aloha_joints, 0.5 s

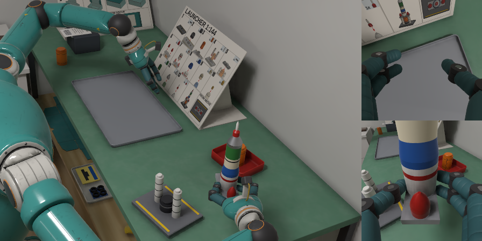R joints 36 75 13 87 141 -74 20, 527 -334 930, 29 93 -24, 96 -30 0, 36, tips 0 -28 145, 12 26 146, -12 25 146. L joints 109 86 -64 114 -95 69 -55, 585 224 908, 46 -20 -87, -39 -92 1, 56, tips 0 37 146, 12 -36 147, -12 -36 147. Torso joints 330. Base. Camera -54 -1101 1742, 41 73 -55, 89 -45 6
[1.901, 1.499, -1.113, 1.981, -1.650, 1.201, -0.968, 0.44, 0.000, 0.037, 0.146, 0.012, -0.036, 0.147, -0.012, -0.036, 0.147, 0.625, 1.302, 0.218, 1.523, 2.465, -1.299, 0.344, 0.29, 0.000, -0.028, 0.145, 0.012, 0.026, 0.146, -0.012, 0.025, 0.146, 0.330, 0.000, 0.000, 0.000]

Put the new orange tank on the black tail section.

[1.806, 1.848, -1.116, 2.017, -1.441, 1.095, -1.247, 0.44, 0.000, 0.037, 0.146, 0.012, -0.036, 0.147, -0.012, -0.036, 0.147, 0.626, 1.304, 0.220, 1.524, 2.466, -1.299, 0.346, 0.17, 0.000, -0.015, 0.142, 0.012, 0.015, 0.144, -0.012, 0.016, 0.144, 0.329, 0.000, 0.000, 0.000]
